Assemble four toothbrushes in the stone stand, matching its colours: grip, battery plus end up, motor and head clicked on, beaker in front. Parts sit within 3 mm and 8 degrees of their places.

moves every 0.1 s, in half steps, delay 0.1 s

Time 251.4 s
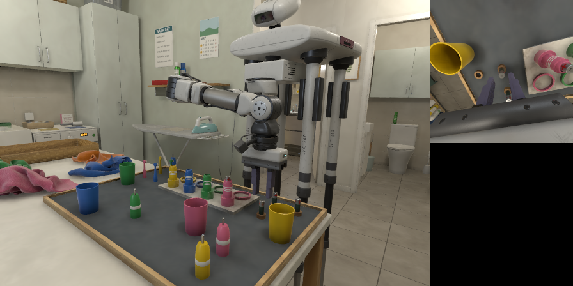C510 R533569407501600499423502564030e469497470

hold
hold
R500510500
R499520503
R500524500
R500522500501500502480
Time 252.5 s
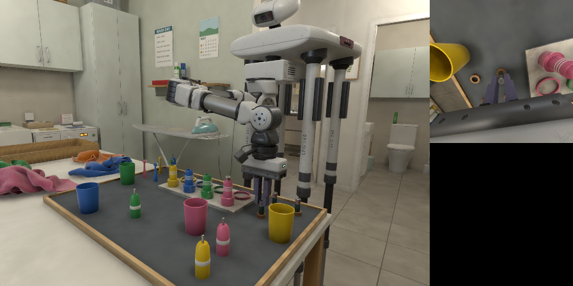C510 R533575407501600500423501564013e469499469

R500500500499500498497
R500500500499500498497
R500500500500500500497
R500500500500500500497
R500500500500500500506
R500492500
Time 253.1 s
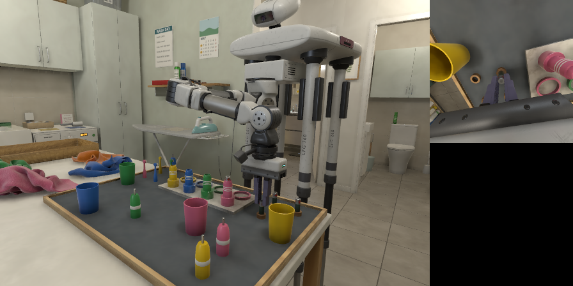C510 R533575407501600499423502564013e469500469

R500480500
R496458502
R492432506
R481416516
R464414527
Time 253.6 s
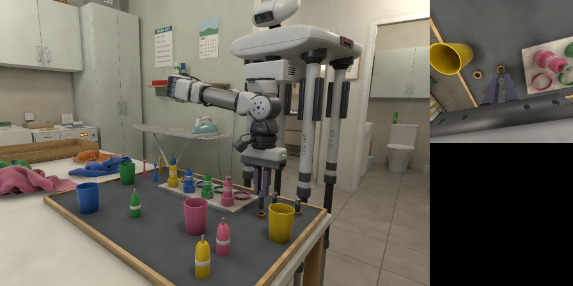C510 R532564408501600499423501564013e468492474

R449424537
R439436547
R429448554
R423458557
R422470558
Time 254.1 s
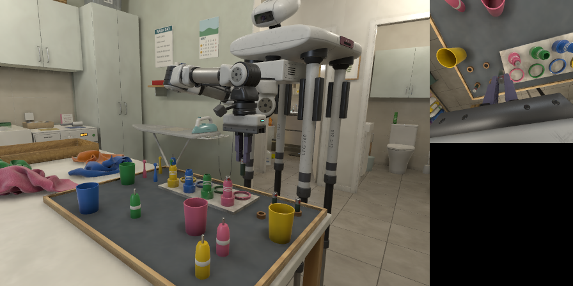C510 R516546420501600499423502564013e462486496

R418480560
R425500556
R437526548
R455540532
R479540515
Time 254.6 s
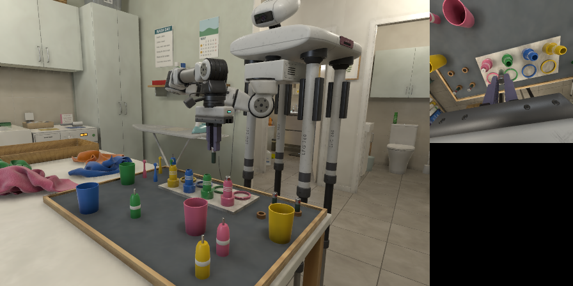C510 R497546434501600499423502564013e460491518

R493526504
R498512501
hold
hold
hold
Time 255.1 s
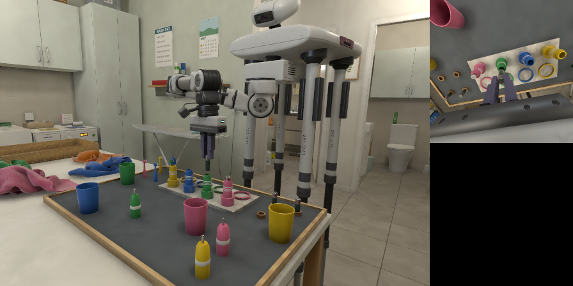C510 R495551435501600499423501564013e460492519

R499508498
R497518499501500502500
R498524501
R500528500
R500538500
R498548501
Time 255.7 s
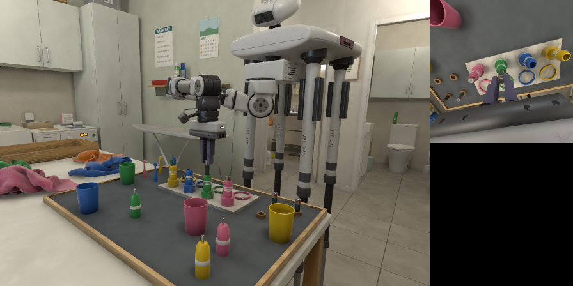C510 R495556435500600499423500564013e459494518

R500538500
R500522500500500500513
R500510500
hold
hold
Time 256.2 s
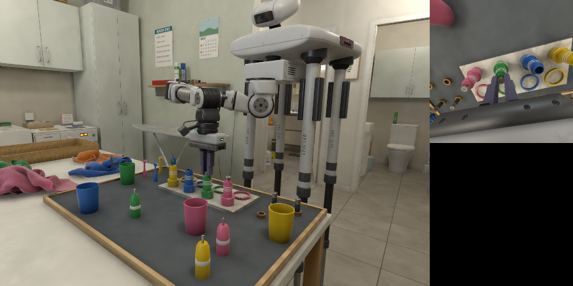C510 R495564435500600500423500564026e459498518

hold
hold
R500486500
R502468499
R510448497
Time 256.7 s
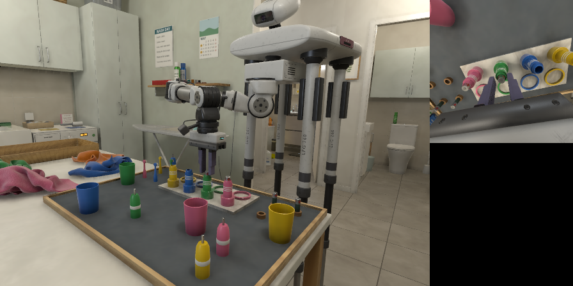C510 R495561435500600499423501564026e459497518

R523438493500500500504
R551456481
R575486471
R592510464
R596522464
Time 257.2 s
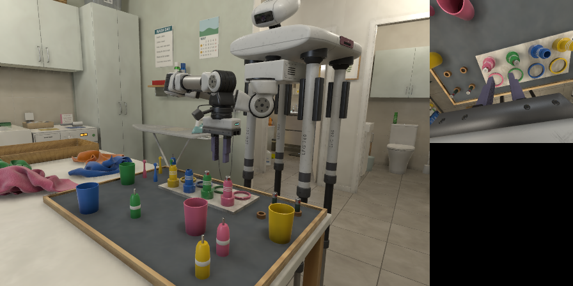C510 R510553429500600500423500564030e460491505

R599524465
R599524465
R598524464
R597526462
R596524464499500498500
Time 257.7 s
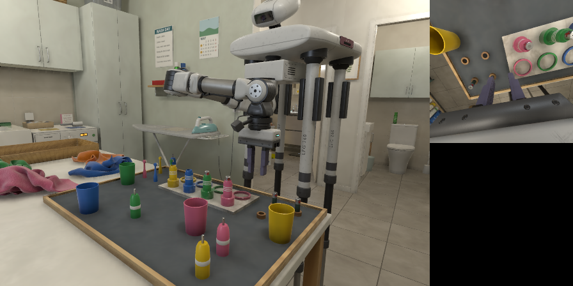C510 R537559419500600500423500564030e467491476

R596524464
R591528467e549522412
R579532471
R551534481
R524528490497500499500
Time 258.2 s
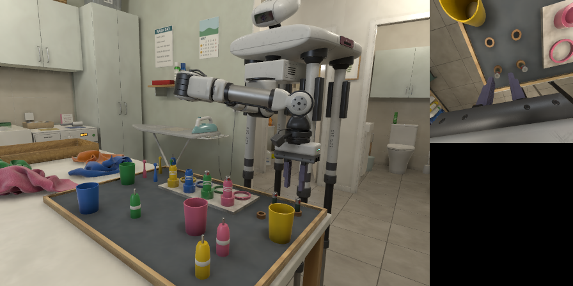C510 R558568411501600500423500564030e480496455

R507516496
hold
hold
hold
R499510503
R499520503
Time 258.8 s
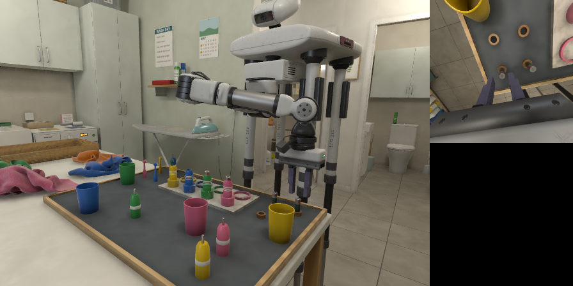C510 R559570411501600499423502564030e480497454

R499524503
R500522500502500499480
R500516500
R500508500
R500502500
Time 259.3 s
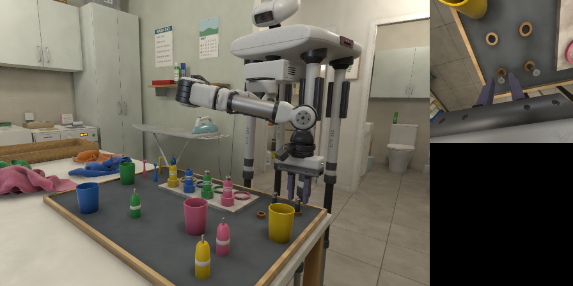C510 R559575411502600500423501564022e480500453

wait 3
R500500500500500500497
R500500500500500500497
R500500500500500500497
R500500500500500500506
R500494500
R500480500
R495460503
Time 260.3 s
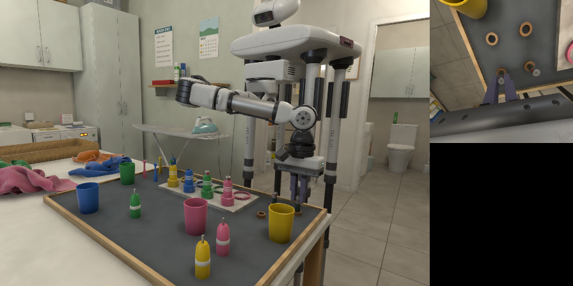C510 R559573411502600500423501564013e480499454

R486436507
R470424515
R447426525
R429438532
R418452537
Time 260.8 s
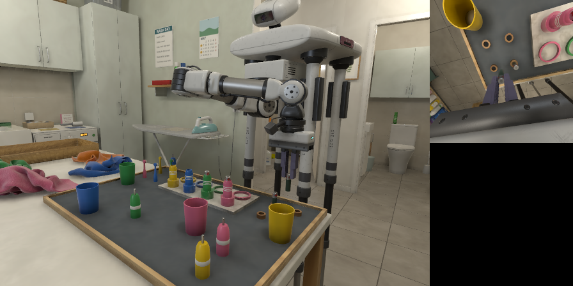C510 R548555416501600499423502564013e472490467

R414464539
R410472539
R408478540
R407484543
R407486543
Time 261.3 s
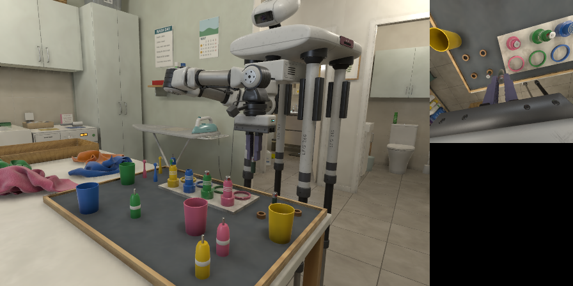C510 R524548427501600499423502564013e462489494

R406488541
R406490541
R407492543
R407494543
R406496541
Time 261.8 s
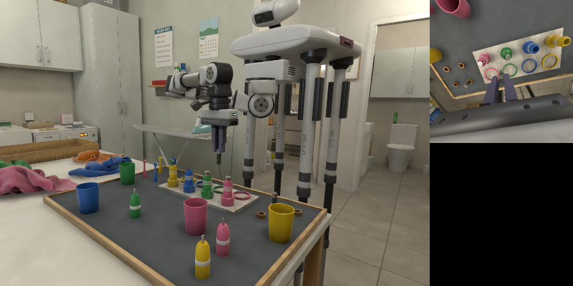C510 R499545439501600499423502564013e460493521

R410504539
R418516537
R437524530
R463526516
R485520505
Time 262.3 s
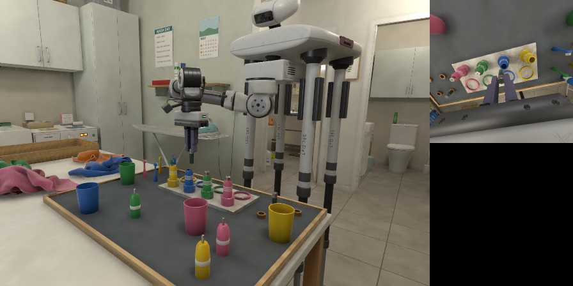C510 R480549447501600499423501564013e462499536

hold
hold
hold
hold
R499508498
R497518499501500502500
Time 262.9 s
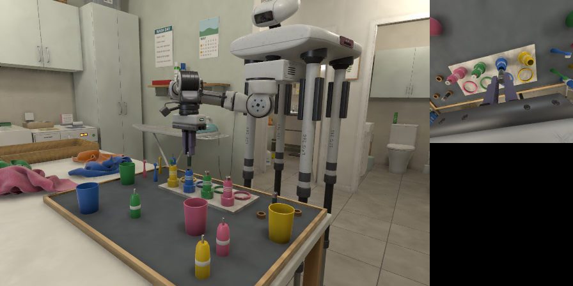C510 R480551448501600499423501564013e462500536

R497524499
R500530500
R500540500
R498546501
R500536500
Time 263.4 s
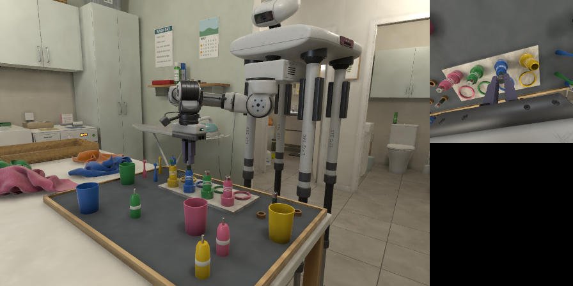C510 R479561447500600500423500564013e461504536

R500522500500500500513
R500510500
hold
hold
hold
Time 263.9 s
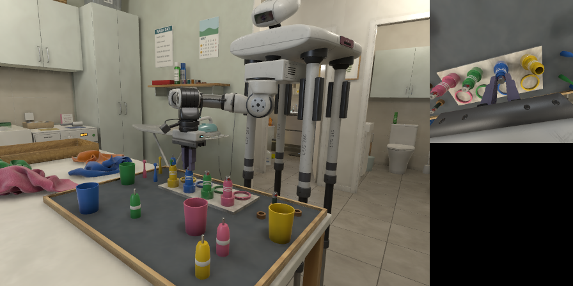C510 R479564447500600500423500564026e461505536

hold
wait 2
R500486500
R502468499
R512448496
R527438491500500500504
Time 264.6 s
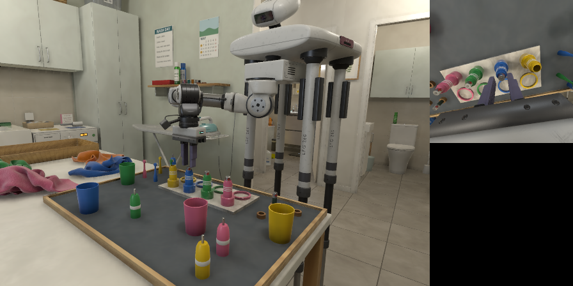C510 R480557447500600500424500564026e461502536

R554458479
R580490468
R594512464
R598522464
R600524463499500498500
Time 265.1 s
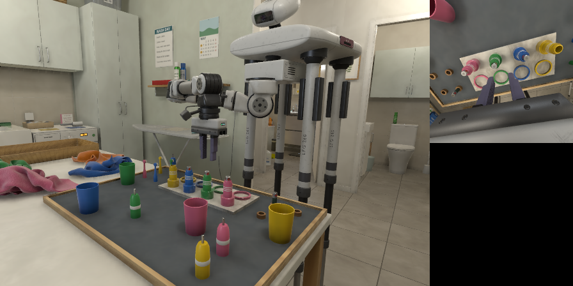C510 R501554439500600500423500564030e459497519

R600524463
R600524463
R599524461
R600524463
R598524464e529514389
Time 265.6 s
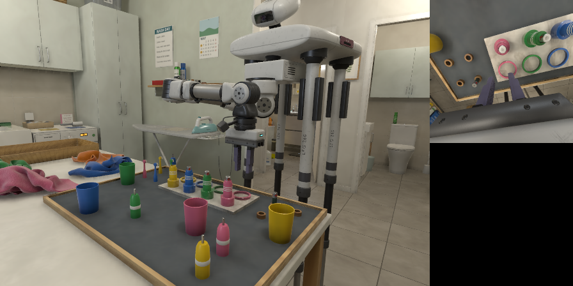C510 R528561429500600500423500564030e461497490

R592528464
R580532468
R554532479497500499500
R527528491
R508516498
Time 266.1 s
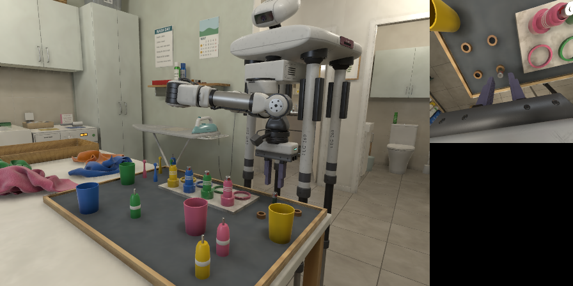C510 R546569422501600499423501564030e469502470

hold
R500500500
hold
R500502500
R498510501
R498520501
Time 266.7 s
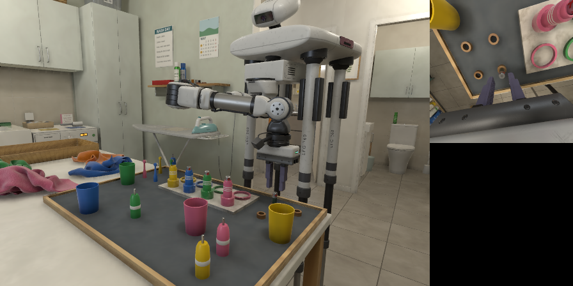C510 R546570422501600499423502564030e468502470

R501524502
R500522500500500500480
R500514500
R500506500
R500502500
